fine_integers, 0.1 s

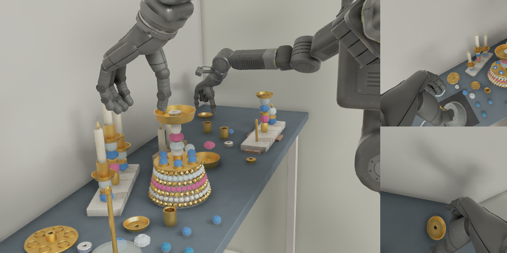R 619 -501 38, 0 0 -100, 88 -48 0, 60, tips 15 -4 124, 15 97 125, 7 44 74, -10 41 66, -21 39 59. L 328 434 336, 0 -20 -98, -100 0 0, 47, tips 15 -16 124, 21 -78 126, 4 -78 125, -12 -78 122, -27 -80 109. Base. Camera -25 1019 518, 40 -86 -32, -91 -41 -5
61909,-50072,3777,-27035,-15965,55,5985,1464,-444,12437,1497,9725,12528,661,4358,7365,-993,4051,6567,-2119,3885,5939,32823,43363,33649,21170,-21201,2156,4747,1532,-1567,12431,2087,-7820,12553,412,-7809,12535,-1236,-7829,12169,-2744,-8025,10929,0,0,0

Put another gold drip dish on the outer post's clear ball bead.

61827,-50019,2522,-27038,-15962,54,4566,1464,656,12437,1497,8525,12528,662,4358,7375,-1002,4020,6610,-2106,3951,5865,32812,43364,33652,21170,-21201,2169,4767,1542,-1549,12432,2085,-7837,12555,413,-7817,12533,-1238,-7812,12166,-2739,-8010,10930,-8,-12,1
